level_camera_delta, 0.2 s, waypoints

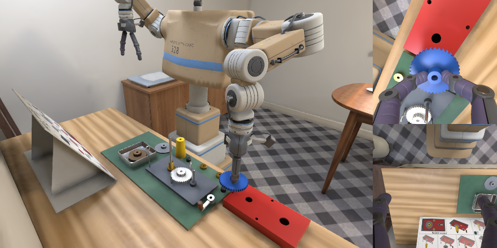R -251 184 1021, 0 100 0, 68 0 -73, 126, tips 0 -74 146, 0 74 147. L 134 417 481, 0 100 -1, -23 0 -97, 16, tips 0 16 145, 0 -16 146. Base. Camera 522, 0 47 88, 100 0 0

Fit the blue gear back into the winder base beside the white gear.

R499500500500500500500i500500500 L410490540501500500485t500489495i500517493 B501500500
